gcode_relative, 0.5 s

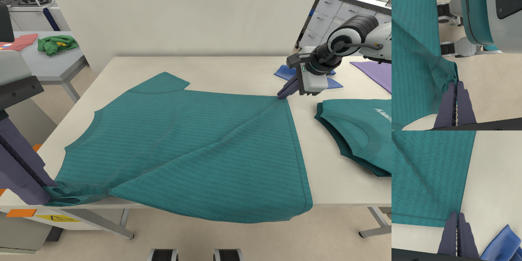R 624 -322 839, 45 1 -89, 89 -3 45, 3. L 223 215 966, -24 -1 -97, -97 -2 24, 4. Base. Head 0 49. Camera 148 0 1179, 66 0 -75, 0 -100 0

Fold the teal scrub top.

T1 G91 G1 X46.6 Y6.9 Z-0.9 A0.0 B-0.3 C0.0 S6.7
T2 G91 G1 X0.0 Y0.0 Z0.0 A0.0 B0.0 C0.0 S6.3
